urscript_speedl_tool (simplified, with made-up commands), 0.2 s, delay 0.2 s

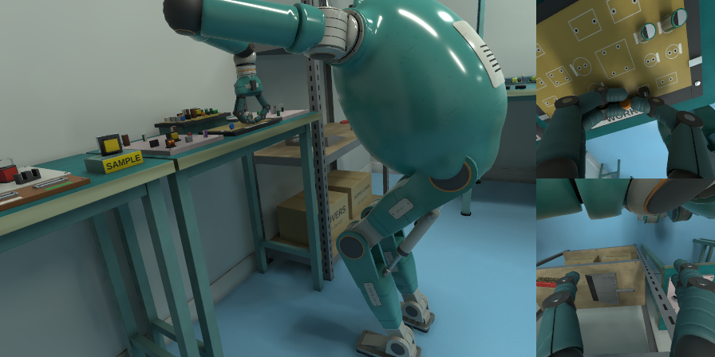R 370 -86 1343, 0 100 1, -62 1 -79, 126, tips 0 -75 146, 12 74 147, -12 74 147. L -64 135 1054, 0 100 1, 87 0 49, 4, tips 0 14 129, 12 -6 130, -12 -7 131. Base. Camera 949, -4 29 96, 99 12 0

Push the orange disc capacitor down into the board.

right: speedl(in_tool([0.000, 0.000, 0.000, 0.00, 0.00, 0.00]), a=5)
right: rq_move(0)
right: set_thumb([0.000, 0.000, 0.000])
right: set_index([0.000, 0.000, 0.000])
right: set_middle([0.000, 0.000, 0.000])
left: speedl(in_tool([0.000, 0.000, -0.023, 0.00, 0.00, 0.00]), a=5)
left: rq_move(254)
left: set_thumb([0.000, -0.007, -0.002])
left: set_index([0.000, 0.000, 0.000])
left: set_middle([0.000, 0.009, 0.004])
set_base([0.000, 0.000, 0.00])
